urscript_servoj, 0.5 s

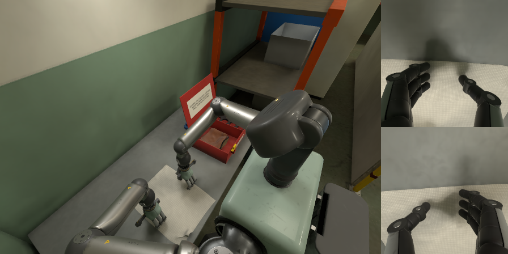R joints 82 24 -116 100 -63 -10 -14, 449 -111 27, -2 0 -100, -100 3 2, 57, tips 0 -38 145, 23 37 147, 0 37 147, -23 36 147. L joints 81 31 -113 100 -64 -12 -24, 457 149 27, -2 0 -100, 100 -5 -2, 57, tips 0 38 145, 23 -37 146, 0 -37 147, -23 -37 146. Torso joints 814. Base. Camera 91 324 1016, 43 -59 -69, -81 -58 -1
servoj([1.4359, 0.4273, -2.0199, 1.7418, -1.0935, -0.1832, -0.2501]) # right
rq_move(139) # right
set_thumb([0.000, -0.038, 0.145]) # right
set_index([0.023, 0.037, 0.147]) # right
set_middle([0.000, 0.037, 0.147]) # right
set_ring([-0.023, 0.036, 0.147]) # right
servoj([1.4062, 0.5362, -1.9739, 1.7501, -1.1152, -0.2084, -0.4256]) # left
rq_move(139) # left
set_thumb([0.000, 0.038, 0.145]) # left
set_index([0.023, -0.037, 0.146]) # left
set_middle([0.000, -0.037, 0.147]) # left
set_ring([-0.023, -0.037, 0.146]) # left
set_torso([0.814])
set_base([0.000, 0.000, 0.0000])

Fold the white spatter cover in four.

servoj([1.4283, 0.4252, -2.0231, 1.7333, -1.0862, -0.1882, -0.2563]) # right
rq_move(137) # right
set_thumb([0.000, -0.039, 0.145]) # right
set_ring([-0.023, 0.037, 0.147]) # right
servoj([1.3977, 0.5325, -1.9769, 1.7406, -1.1075, -0.2138, -0.4318]) # left
rq_move(138) # left
set_base([0.000, 0.000, 0.0003])
